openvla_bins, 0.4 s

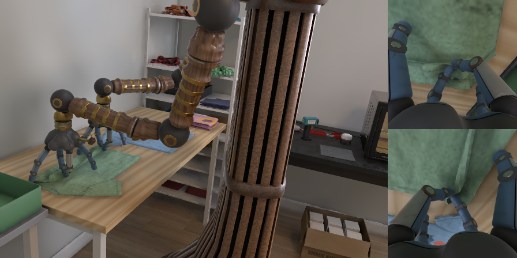R -422 83 1566, -9 94 31, -68 -29 67, 0, tips 0 -12 177, 116 0 177, 0 7 174, -116 0 177. L -494 166 1290, -9 94 31, 61 30 -73, 0, tips 0 11 177, 115 0 177, 0 -7 174, -116 0 177. Base. Camera 1427, 9 -94 -32

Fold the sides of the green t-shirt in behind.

127 127 128 128 128 128 0 128 128 128 128 128 128 128 128 128 128 128 128 127 127 128 128 128 128 0 128 128 128 128 128 128 128 128 128 128 128 128 128 128 128
